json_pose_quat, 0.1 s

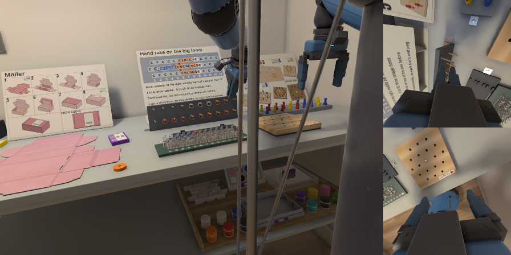R 435 -187 163, 14 0 -99, 0 -100 0, 94. L 669 39 117, 39 17 -90, -88 -23 -42, 12. Base. Camera -223 172 250, 96 5 -28, 2 -100 -8
{"right": {"position": [0.435, -0.187, 0.163], "rotation": [0.001, 0.997, 0.002, 0.071], "gripper": 0.094}, "left": {"position": [0.669, 0.039, 0.117], "rotation": [0.191, -0.778, 0.590, -0.105], "gripper": 0.012}, "base": [0.000, 0.000, 0.000]}

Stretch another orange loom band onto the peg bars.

{"left": {"position": [0.673, 0.040, 0.109], "rotation": [0.191, -0.777, 0.590, -0.106]}}
